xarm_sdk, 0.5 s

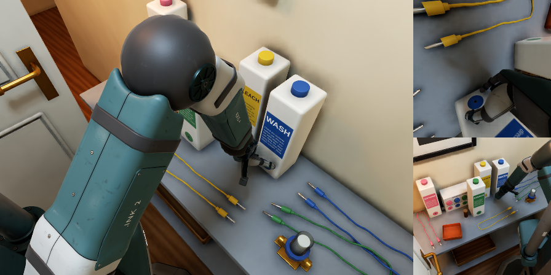R 506 278 53, 78 -15 -61, -36 69 -63, 36, tips 20 12 126, 17 82 127, 6 44 72. Base. Camera 234 -94 760, 16 58 -80, 96 -27 -1
arm.set_servo_cartesian([506.4, 277.7, 53.1, -134.1, 28.6, -126.1])
arm.set_gripper_position(316)
arm.move_thumb(20.2, 12.1, 125.7)
arm.move_index(17.1, 81.6, 127.0)
arm.move_middle(6.2, 43.9, 72.2)
base.move(0.0, 0.0, 0.0)

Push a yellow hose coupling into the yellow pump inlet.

arm.set_servo_cartesian([537.7, 295.3, 53.1, -134.3, 28.6, -126.6])
arm.set_gripper_position(313)
arm.move_thumb(15.1, 10.6, 124.9)
arm.move_index(15.4, 82.8, 126.3)
arm.move_middle(6.2, 44.0, 66.5)
